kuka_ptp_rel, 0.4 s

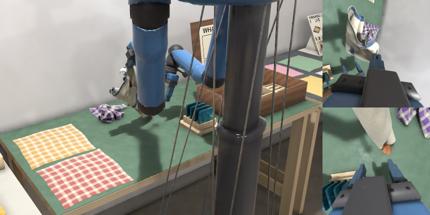R joints 22 8 92 22 -103 -94, 474 -286 919, 8 36 -93, 97 -22 0, 66. L joints -46 15 112 -23 -88 116, 511 -111 1119, 68 -15 -72, 70 -16 70, 2. Torso joints 797. Base. Camera -681 1035 1678, 60 -68 -42, -75 -66 -1

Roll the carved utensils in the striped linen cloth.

L: PTP_REL {A1 0.13, A2 -0.02, A3 0.32, A4 0.09, A5 -0.24, A6 -0.21}
L: GRIP(3.1)
